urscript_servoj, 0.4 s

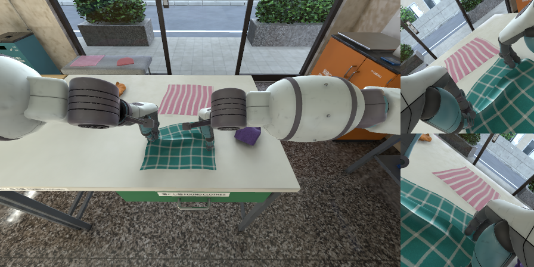R joints 116 42 -93 129 43 -81 83, 631 -24 820, 0 0 -100, 99 15 0, 68, tips 21 14 153, 30 103 155, 6 102 154. L joints 145 59 -121 138 49 -64 83, 601 167 866, 2 0 -100, -99 14 -2, 0, tips 20 -50 154, 31 -59 154, 5 -60 154. Torso joints 323. Base. Head 0 48. Camera 245 0 1271, 67 0 -74, 0 -100 0
servoj([2.0244, 0.7257, -1.6291, 2.2491, 0.7560, -1.4117, 1.4463]) # right
rq_move(109) # right
set_thumb([0.021, 0.014, 0.153]) # right
set_index([0.030, 0.103, 0.155]) # right
set_middle([0.006, 0.102, 0.154]) # right
servoj([2.5375, 1.0345, -2.1054, 2.4130, 0.8497, -1.1233, 1.4472]) # left
rq_move(255) # left
set_thumb([0.020, -0.050, 0.154]) # left
set_index([0.031, -0.059, 0.154]) # left
set_middle([0.005, -0.060, 0.154]) # left
set_torso([0.323])
set_base([0.000, 0.000, 0.0000])
set_head([0.0026, 0.8384])

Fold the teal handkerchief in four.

servoj([2.0169, 0.7251, -1.6272, 2.2457, 0.7552, -1.4116, 1.4429]) # right
rq_move(121) # right
set_thumb([0.021, 0.019, 0.153]) # right
set_index([0.030, 0.099, 0.155]) # right
set_middle([0.006, 0.099, 0.155]) # right
servoj([2.5371, 1.0339, -2.1054, 2.4119, 0.8499, -1.1225, 1.4467]) # left
set_thumb([0.026, -0.084, 0.138]) # left
set_index([0.028, -0.039, 0.144]) # left
set_middle([0.007, -0.050, 0.149]) # left
set_base([0.000, 0.000, 0.0002])
